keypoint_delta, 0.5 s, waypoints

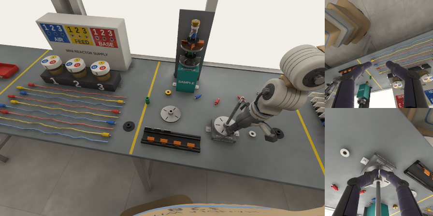R 257 499 288, -9 98 17, -92 -2 -40, 0, tips 0 -7 146, 0 8 147. L -377 296 158, 13 97 22, -86 0 52, 33, tips 0 25 146, 0 -25 147. Base. Head -14 52. Camera 566, 0 79 61, 100 0 0

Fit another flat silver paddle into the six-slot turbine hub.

R529500535465500479490500457t500505498i500492496 L501500500495500502503500497t500500500i500500500 E500499
